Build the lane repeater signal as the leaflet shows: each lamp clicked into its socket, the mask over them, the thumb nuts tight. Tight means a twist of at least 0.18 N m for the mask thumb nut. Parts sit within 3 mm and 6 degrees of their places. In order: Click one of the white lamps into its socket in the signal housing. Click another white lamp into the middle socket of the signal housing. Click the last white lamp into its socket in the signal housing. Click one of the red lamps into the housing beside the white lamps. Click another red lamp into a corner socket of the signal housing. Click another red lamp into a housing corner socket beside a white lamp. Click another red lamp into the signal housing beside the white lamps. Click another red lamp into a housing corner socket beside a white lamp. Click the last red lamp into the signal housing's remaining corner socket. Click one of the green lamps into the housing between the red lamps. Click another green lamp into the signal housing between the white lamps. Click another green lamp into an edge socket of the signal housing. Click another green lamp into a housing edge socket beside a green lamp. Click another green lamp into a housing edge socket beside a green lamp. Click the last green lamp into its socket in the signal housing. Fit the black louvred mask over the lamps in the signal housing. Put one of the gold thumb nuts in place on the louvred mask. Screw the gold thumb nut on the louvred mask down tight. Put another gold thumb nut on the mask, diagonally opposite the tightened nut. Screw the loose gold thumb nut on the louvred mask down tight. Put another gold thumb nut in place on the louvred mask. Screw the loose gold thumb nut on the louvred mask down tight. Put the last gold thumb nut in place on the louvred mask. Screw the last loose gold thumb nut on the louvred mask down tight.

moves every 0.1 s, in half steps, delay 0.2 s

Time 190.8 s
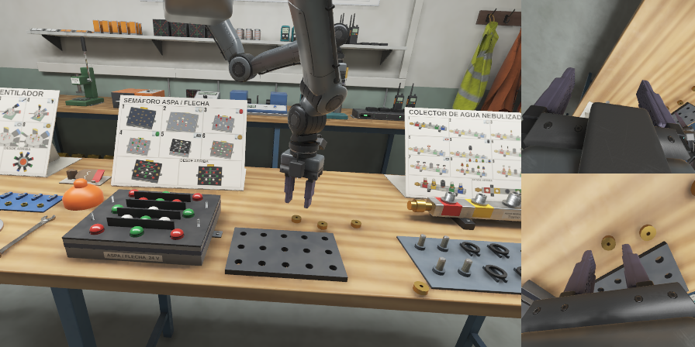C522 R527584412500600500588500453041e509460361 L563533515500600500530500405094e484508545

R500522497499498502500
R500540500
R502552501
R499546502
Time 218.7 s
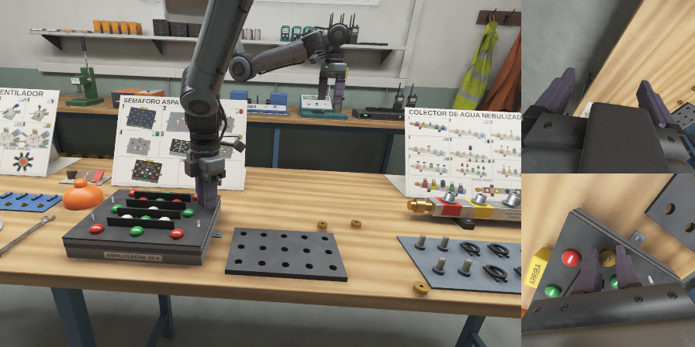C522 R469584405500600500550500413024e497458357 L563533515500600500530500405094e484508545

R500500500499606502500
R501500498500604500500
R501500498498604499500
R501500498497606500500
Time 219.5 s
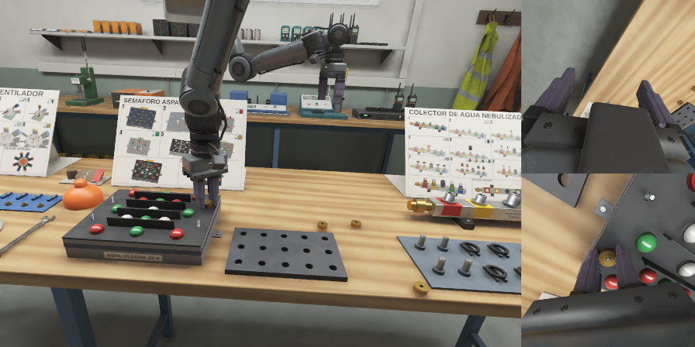C522 R469584405500600500411500454024e495458356 L563533515500600500530500405094e484508545

R501500498499606502500
R500500497499606502500
R500500497499604502500
R500500497499604502500
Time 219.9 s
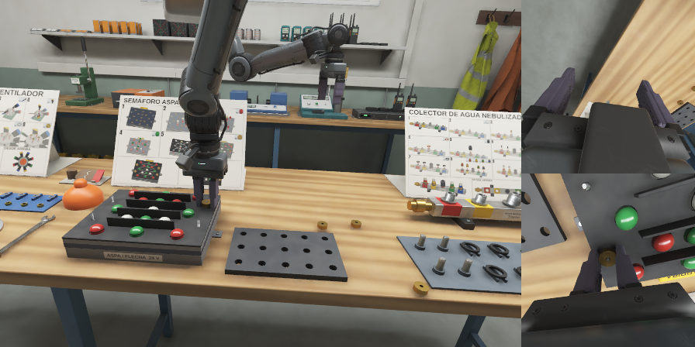C522 R469584405500600501405500533024e494458356 L563533515500600500530500405094e484508545

R498500499499606502500
R498500499499606502500
R498500499499604502500
R498500499499604502500
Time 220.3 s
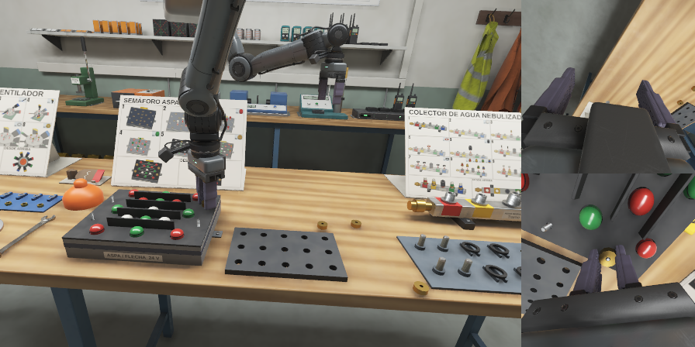C522 R469584405500600500458500591024e493458356 L563533515500600500530500405094e484508545

R498502499500606500500
R498502499500606500500
R498502499500606500500
R500502500500604500500
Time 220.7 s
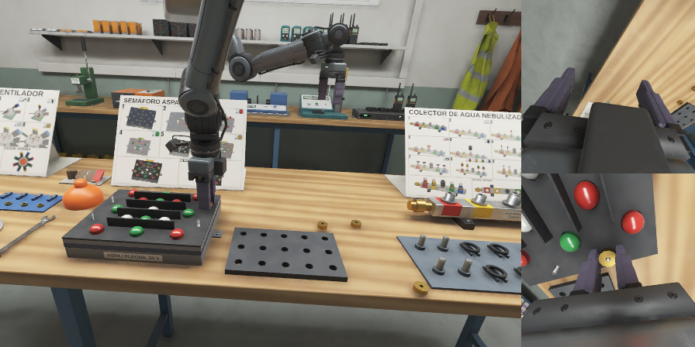C522 R469584405500600500536500593024e493458356 L563533515500600500530500405094e484508545

R500502500500598500500
R500502500500560500500
R500502500500520500500
hold
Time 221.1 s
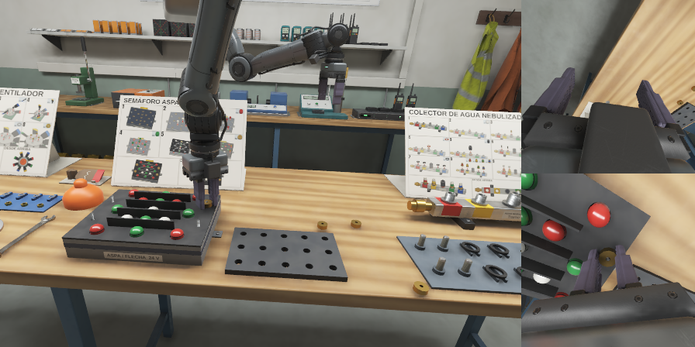C522 R469584405500600500586500552024e492457356 L563533515500600500530500405094e484508545

hold
R500502500500500500514
R500502500500500500510
hold
hold
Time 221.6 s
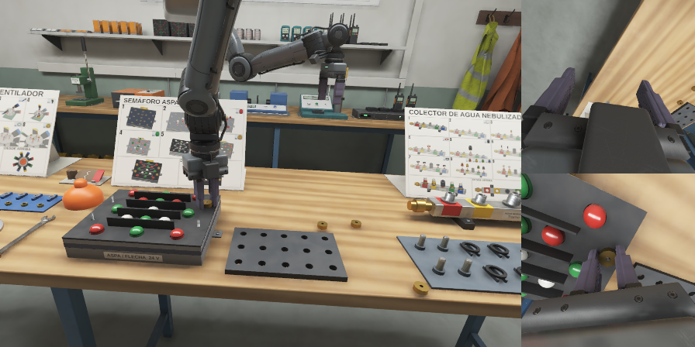C522 R469584405500600500587500550028e492457356 L563533515500600500530500405094e484508545

R500500500500492500500
R500498500500454500500
R500498500500414500500
R500500500500398500500
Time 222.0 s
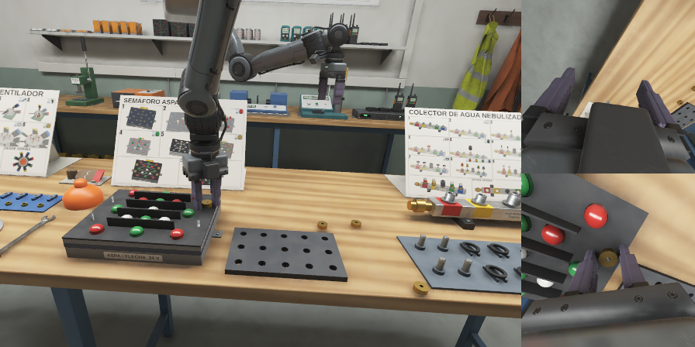C522 R469584405500600500572500569034e492458356 L563533515500600500530500405094e484508545

R500500500500396500500e513502503
R500500500500396500500
R502500501500394500500
R497500500500394500500
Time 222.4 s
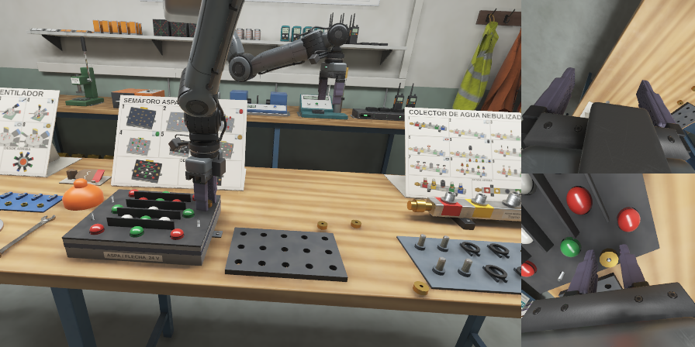C522 R470584405500600500511500599034e494458356 L563533515500600500530500405094e484508545

R500500500500396500500
R502500501500396500500
R500500500500394500500
R500500500500394500500
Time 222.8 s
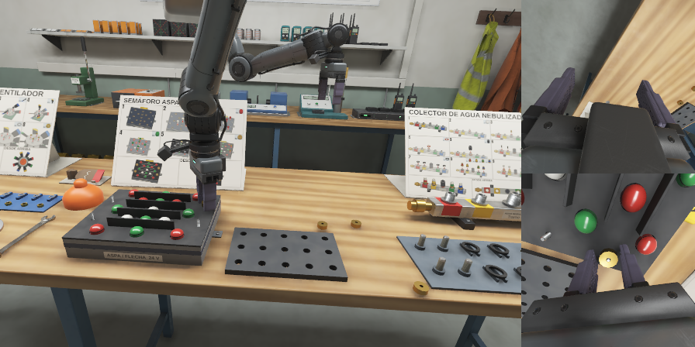C522 R469584405500600500436500577034e494458356 L563533515500600500530500405094e484508545

R500500500500396500500
R500498500500396500500
R500500500500394500500
R500500500500394500500
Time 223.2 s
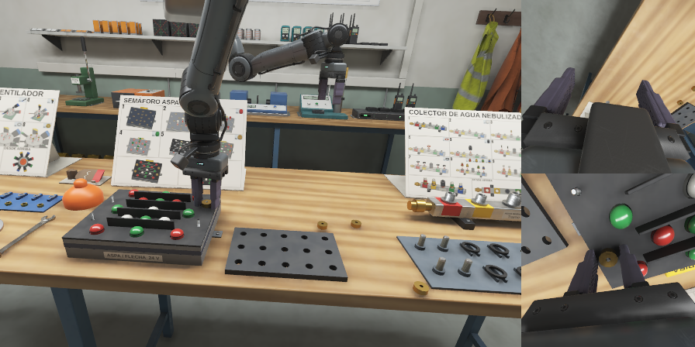C522 R469584405500600500400500507034e495458356 L563533515500600500530500405094e484508545

R500500500500396500500
R500500500500396500500
R500500500500394500500
R500500500500394500500
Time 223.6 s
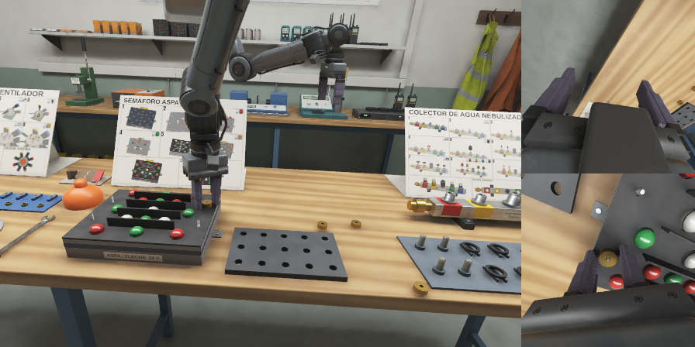C522 R469584405500600500426500433034e495458356 L563533515500600500530500405094e484508545

R500500500500396500500
R500500500500396500500
R500500500502394501500
R500500500502394501500
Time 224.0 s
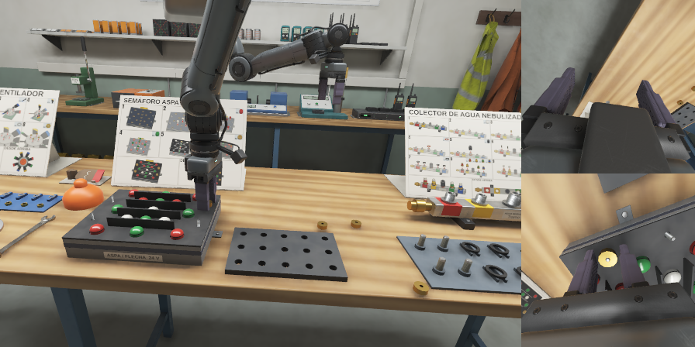C522 R469584405500600500508500400034e496458357 L563533515500600500530500405094e484508545

R500498500501396498500
R500498500501396498500
R500500500500402500500
R500500500500438500500
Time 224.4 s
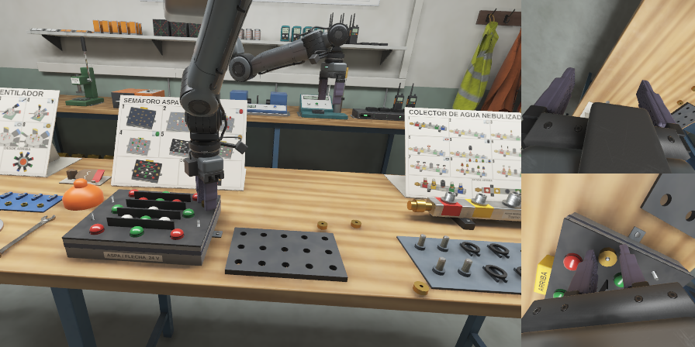C522 R469584405500600500570500429034e496458357 L563533515500600500530500405094e484508545

hold
hold
R500500500500500500466
hold
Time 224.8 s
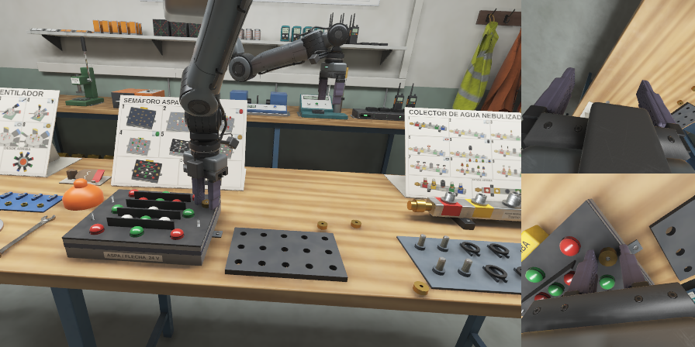C522 R469584405500600500587500451034e497458357 L563533515500600500530500405094e484508545

hold
hold
hold
hold
R500500500500508500500
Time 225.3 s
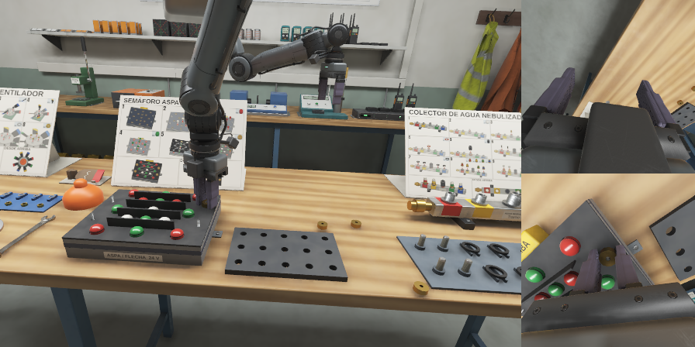C522 R469584405500600500587500451024e497458357 L563533515500600500530500405094e484508545

R500500500500544500500
R500502500500584500500
R500502500500602500500
R500502500500606500500
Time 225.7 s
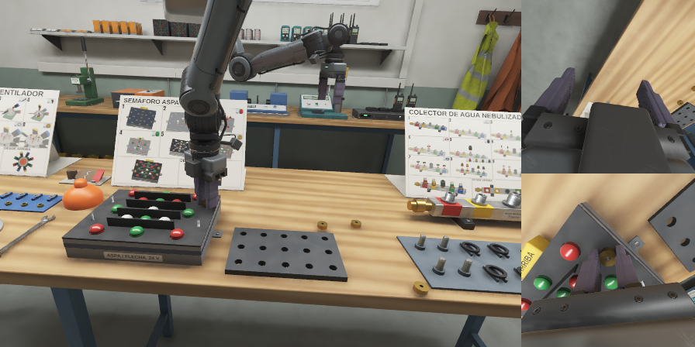C522 R469584405500600500566500425024e496458357 L563533515500600500530500405094e484508545

R500502500500606500500
R500502500499606502500
R500502500499606502500
R501502498500604500500
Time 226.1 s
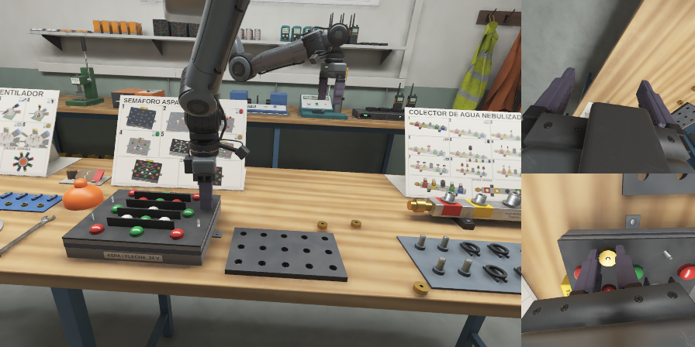C522 R469584405500600500491500400024e496458356 L563533515500600500530500405094e484508545

R501502498500604500500
R501502498500606500500
R501502498500606500500
R501502498499606502500
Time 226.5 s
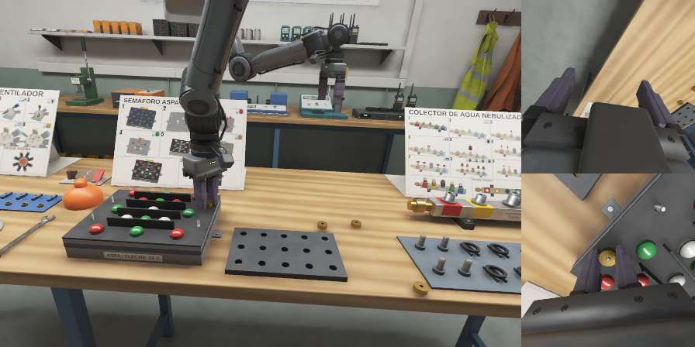C522 R469584405500600500422500437024e495458356 L563533515500600500530500405094e484508545

R501502498499606502500e502502501
R501502498499604502500
R501502498499604502500
R500502497499606502500
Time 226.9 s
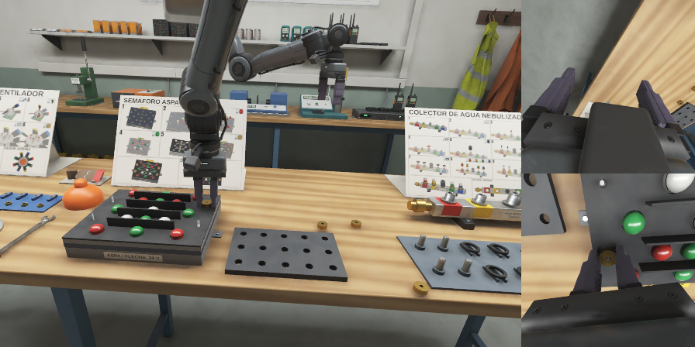C522 R469584405500600500401500513024e495458356 L563533515500600500530500405094e484508545

R498502499499606502500
R498502499499604502500
R498502499499604502500
R498502499500606500500
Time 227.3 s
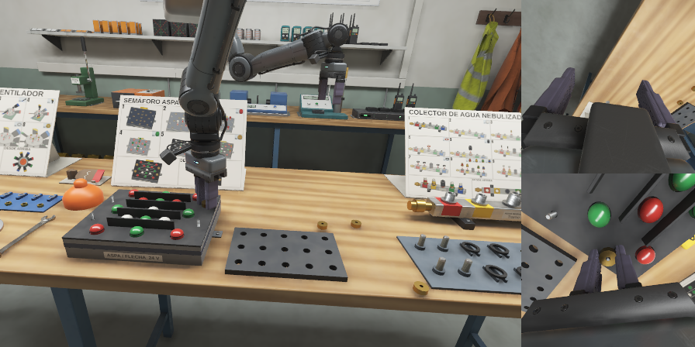C522 R469584405500600500440500580024e494458356 L563533515500600500530500405094e484508545

R498502499500606500500
R500502500499604502500
R500502500499604502500
R500502500500606500500
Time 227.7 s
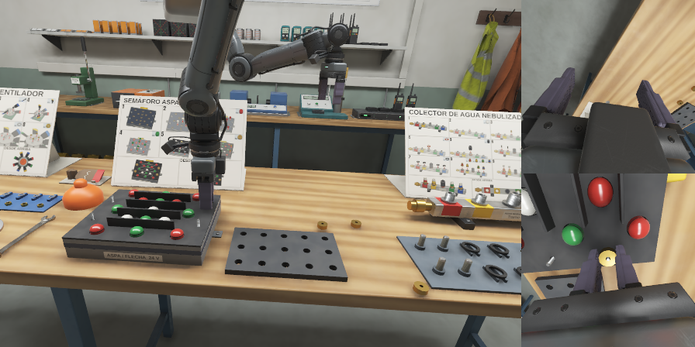C522 R469584405500600500516500599024e493457356 L563533515500600500530500405094e484508545

R500502500500608500500
R500502500500600500500e502502501
R500502500500564500500
hold
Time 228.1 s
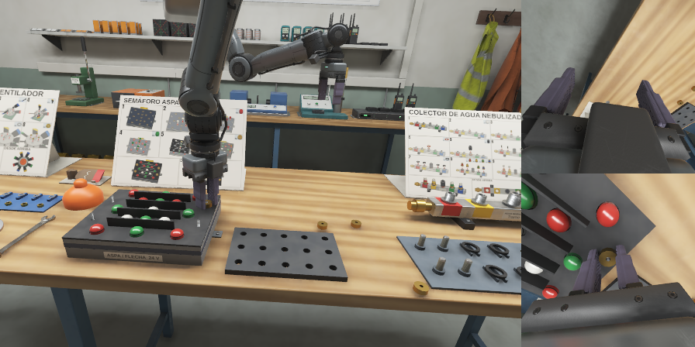C522 R469584405500600500581500559025e492457356 L563533515500600500530500405094e484508545

hold
hold
R500500500500502500515
R500500500500500500512
hold
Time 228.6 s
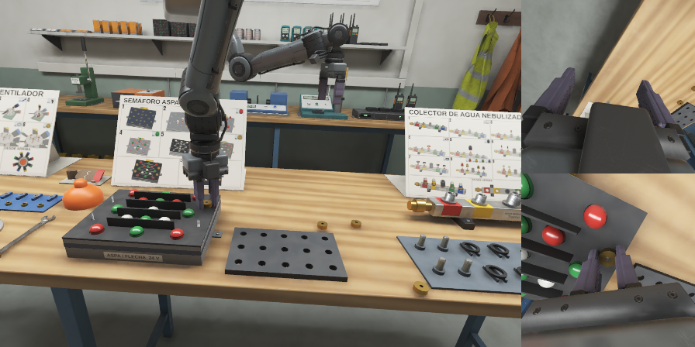C522 R469584405500600500586500551024e493457356 L563533515500600500530500405094e484508545

hold
hold
hold
R501488498
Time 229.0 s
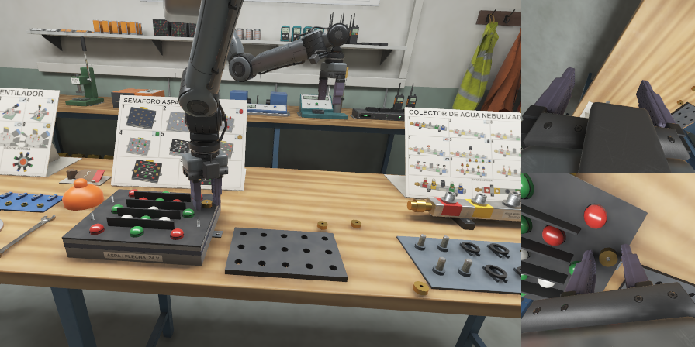C522 R469584405500600500586500551036e493457356 L563533515500600500530500405094e484508545

R503468500
R516458500500498500500
R534460499500494500500
R551472500500484500505
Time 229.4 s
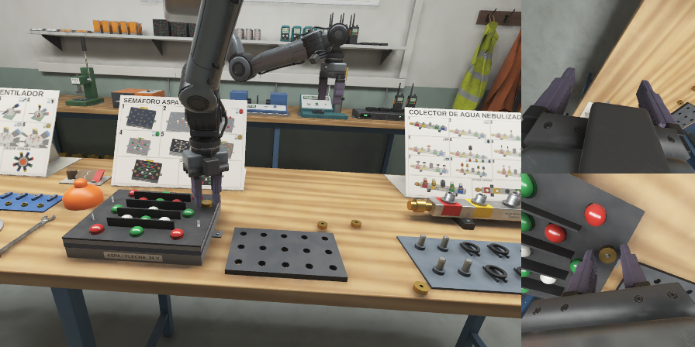C522 R471579405500600500586500551036e495453355 L563533515500600500530500405094e484508545

R560482499500474500500
R567492500500468500500
R577496500500466500500
R584500501500466500500
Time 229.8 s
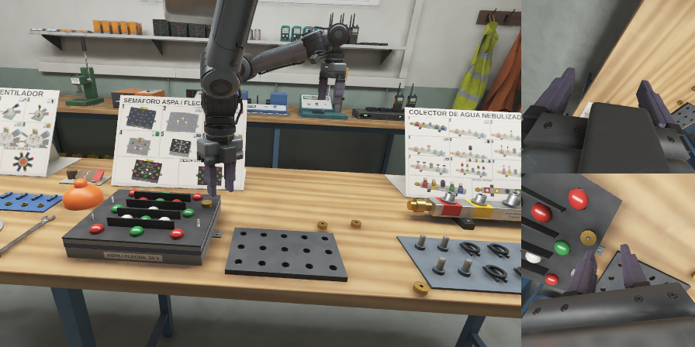C522 R481574405500600500578500563036e502445355 L563533515500600500530500405094e484508545

R588500499500466500500
R588500499500466500500
R585500499499466502500
R587500501499466502500
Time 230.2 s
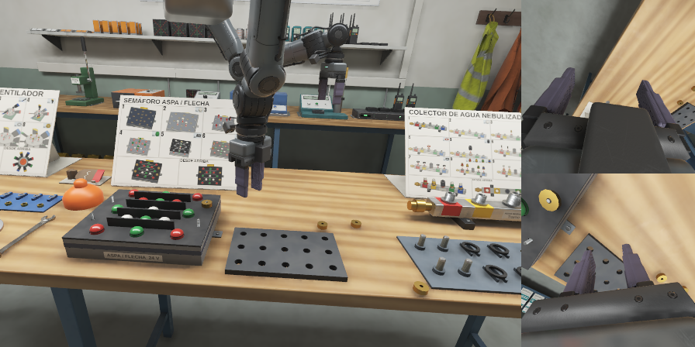C522 R500574405500600500558500581041e505443356 L563533515500600500530500405094e484508545

R587500501500466500500
R587502501500466500500
R584502501500468500500
R577504500500468500500
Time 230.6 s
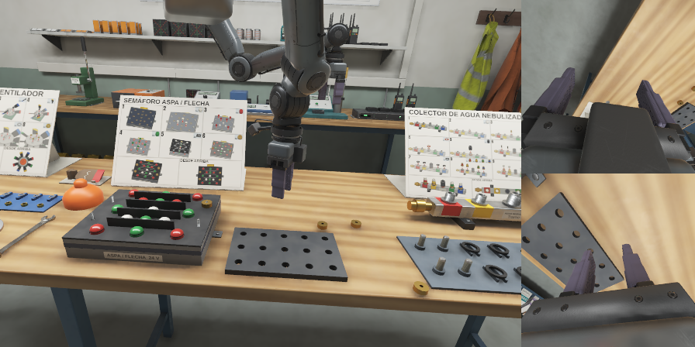C522 R519574405500600500535500594041e506447357 L563533515500600500530500405094e484508545

R568508498500466500500
R558516501500472500500
R551526500500484500500
R538536500498492499500
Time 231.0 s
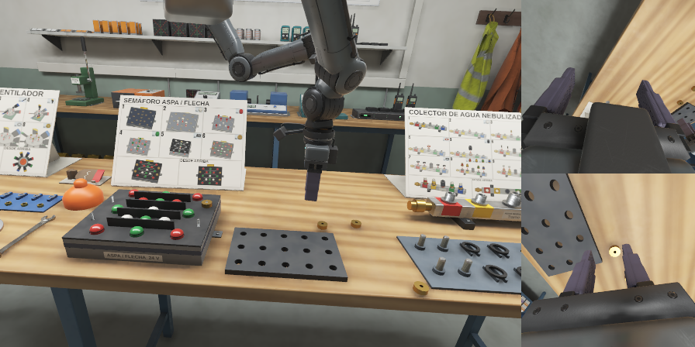C522 R536575405499600500511500599041e507455359 L563533515500600500530500405094e484508545

R517544501
R503538500500500500500
R500518500
hold
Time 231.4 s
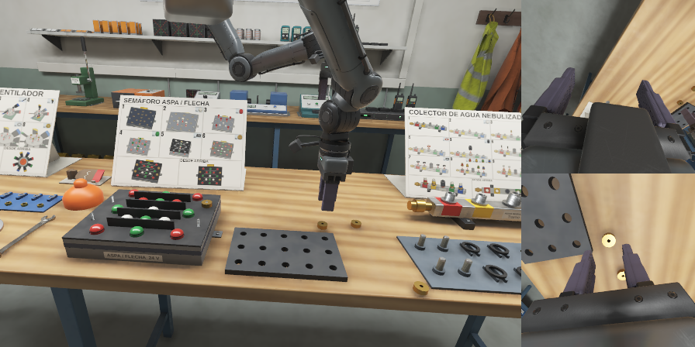C522 R542584405499600500505500600041e507464362 L563533515500600500530500405094e484508545

hold
hold
R502510501
R502522501
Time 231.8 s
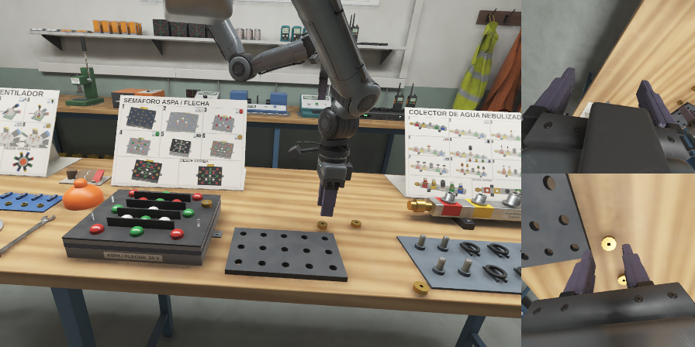C522 R542585405500600500505500600041e507464362 L563533515500600500530500405094e484508545

R502540501
R500550500
R499544502
R500532500
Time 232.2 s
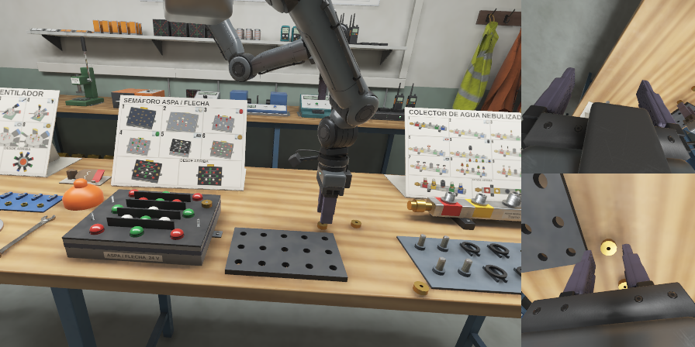C522 R543593405499600500505500600041e506471365 L563533515500600500530500405094e484508545

R500516500
R500504500
hold
R500500500500500497460
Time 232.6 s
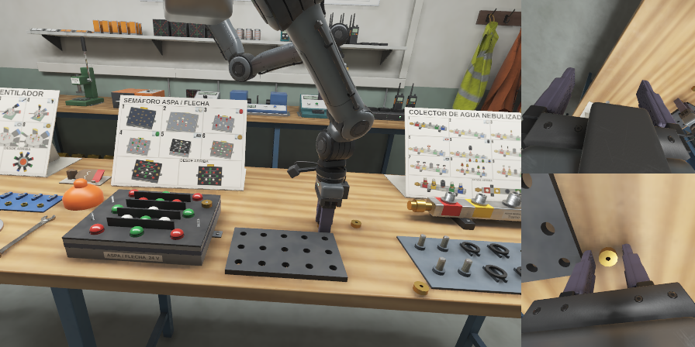C522 R543597405500600500505500600041e506474366 L563533515500600500530500405094e484508545

hold
R498500499500500500500
hold
hold
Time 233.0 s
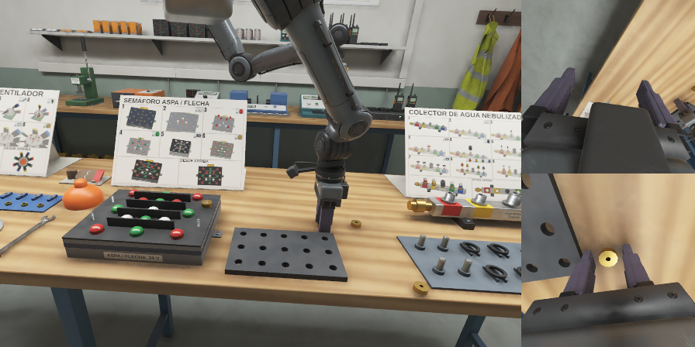C522 R543597405501600500505500600037e506474366 L563533515500600500530500405094e484508545

hold
hold
hold
R502474501
R502448501
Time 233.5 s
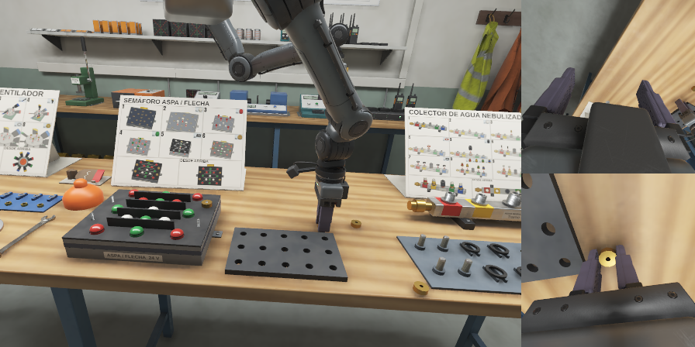C522 R543597405500600500505500600025e506474366 L563533515500600500530500405094e484508545

R500422497
R491412498
R475426496502496501500
R455452495500488503500
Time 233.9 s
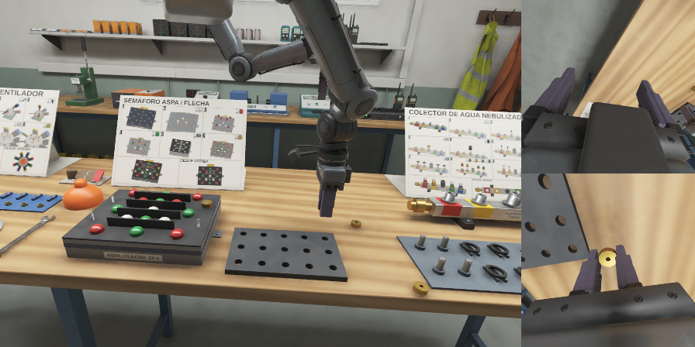C522 R542581405501600500505500600025e507462361 L563533515500600500530500405094e484508545

R441474493499478502500
R435486491500470500500
R425494488500466500500
R418498487500466500500
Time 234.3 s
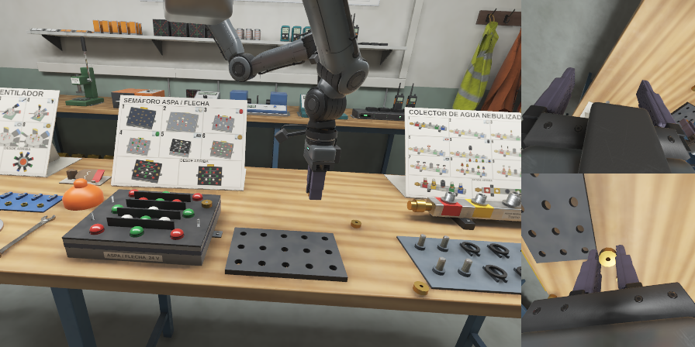C522 R530574403500600500490500599025e506449358 L563533515500600500530500405094e484508545

R411500490502466501500
R409500488500464500500
R410498487501464498500
R410498487501466498500
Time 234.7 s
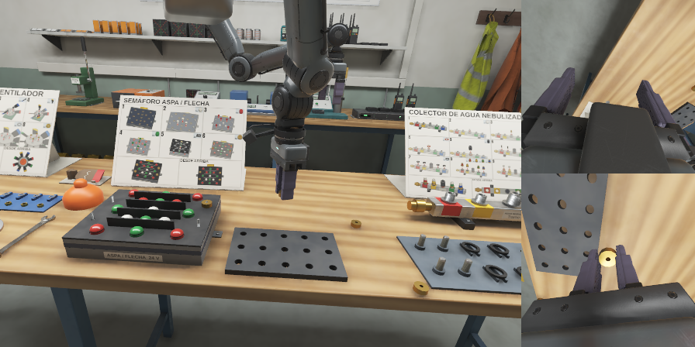C522 R511574401500600499463501593025e506442356 L563533515500600500530500405094e484508545

R409500486500466500500
R409502488500466500500
R409500488500464500500
R409500488500464500500
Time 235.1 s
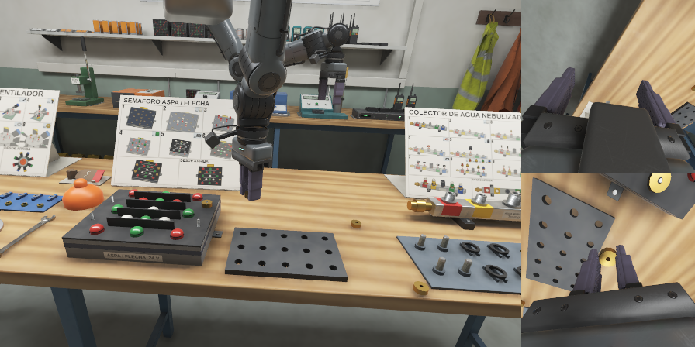C522 R488574398500600500438500578025e504440356 L563533515500600500530500405094e484508545

R409500488500466500500
R409500488500466500500
R410500487500464500500
R410500487500464500500
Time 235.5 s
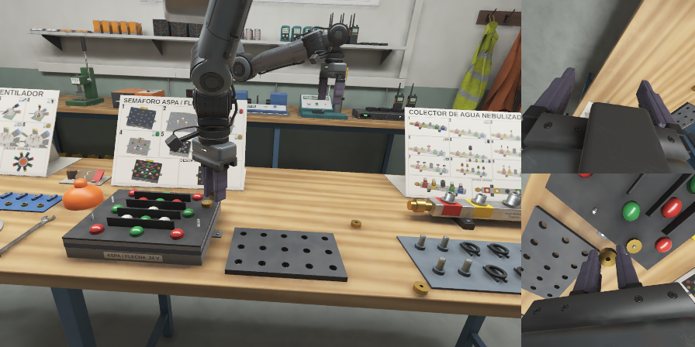C522 R468574395500600500419500559025e500444355 L563533515500600500530500405094e484508545

R408500487500464500500
R408500487500464500500
R409500488500466500500
R409500488500466500500
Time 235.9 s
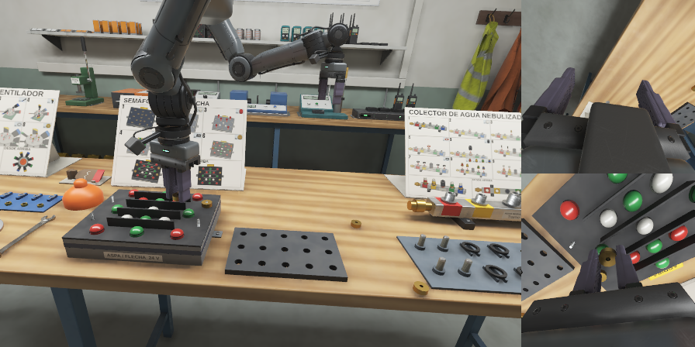C522 R451574392500600500407500538025e491451354 L563533515500600500530500405094e484508545

R409500488498464499500
R410500487498464499500e448538507
R415500488500466500500
R421502490500466500500
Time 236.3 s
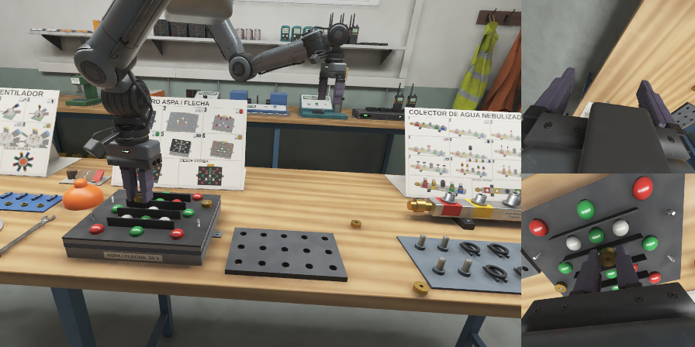C522 R430574390500600500401500512025e479459355 L563533515500600500530500405094e484508545

R428504491500466500500
R439508492500470500500
R452514492500482500500
R462518493499488502500
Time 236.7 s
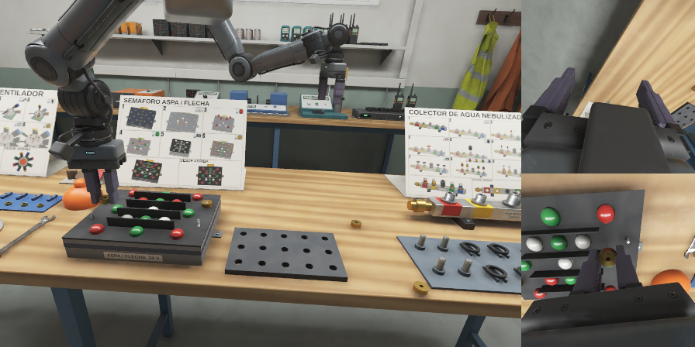C522 R415575388500600500401500486025e469465357 L563533515500600500530500405094e484508545

R478514498499460502500
R494506501500424500500
R501500498500410500500
R501498498500406500500
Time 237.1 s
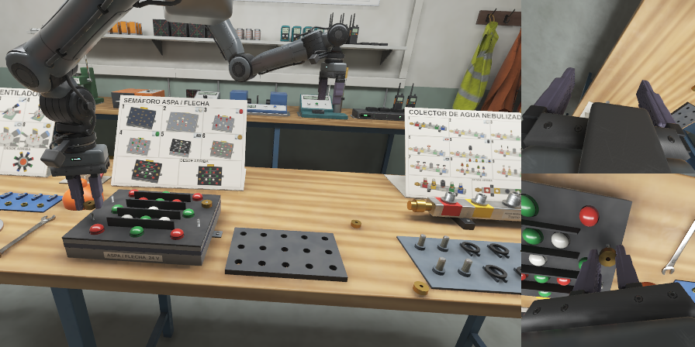C522 R410578387500600500415500448025e465468359 L563533515500600500530500405094e484508545

R500500500500406500500
R500500500500408500500
R500500500500408500500
R500500500500406500500e509512505
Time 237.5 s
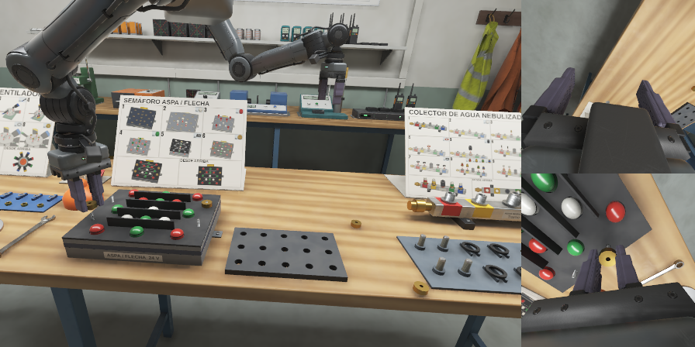C522 R410578387500600500462500408025e467470359 L563533515500600500530500405094e484508545

R500500500501406498500
R500500500501406498500
R500500500500406500500
R500500500500412500500
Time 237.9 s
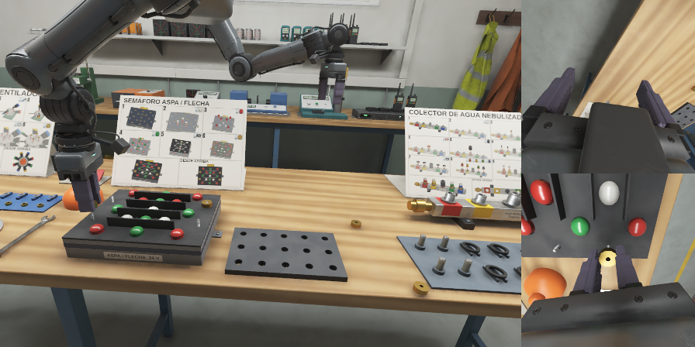C522 R409578387500600500532500405025e468472360 L563533515500600500530500405094e484508545

R500500500500446500500
hold
hold
R502500501500500500500
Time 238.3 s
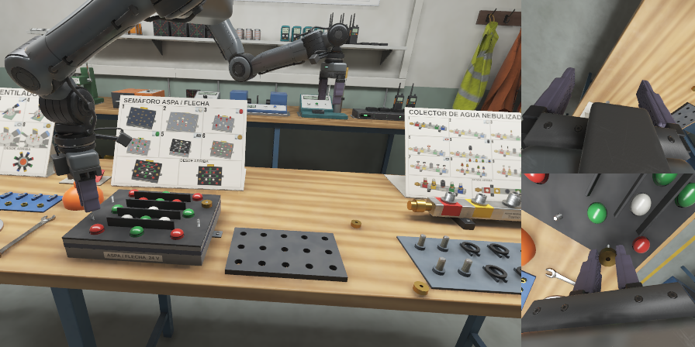C522 R409578387500600500568500427025e469473361 L563533515500600500530500405094e484508545

hold
R500500500500498500500
R500502500500492500500
R500506500500484500500
R500510500500482500500
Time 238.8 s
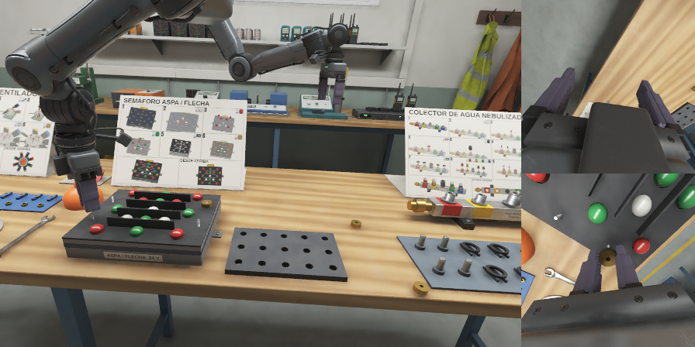C522 R410578387500600500570500429025e469473361 L563533515500600500530500405094e484508545

R498510499500482500500
R498512499
R500514500
hold
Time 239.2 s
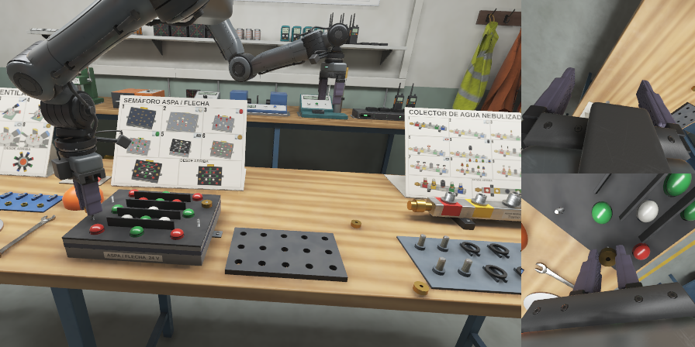C522 R409580387500600500578500438025e469474361 L563533515500600500530500405094e484508545

hold
R500500500
R500500500500498500500
hold
hold
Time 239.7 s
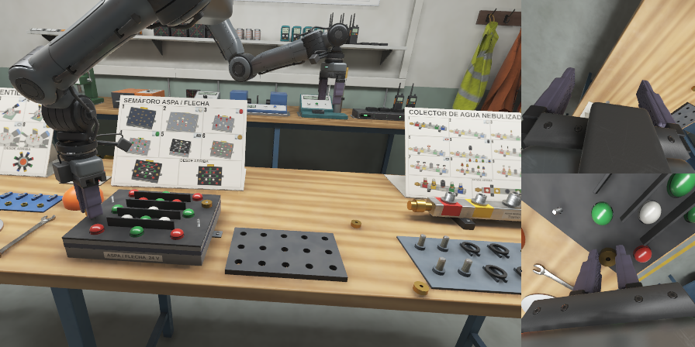C522 R409582387500600500578500438025e469475362 L563533515500600500530500405094e484508545

R500506500
R500512500
R500510500
R500506500500508500500
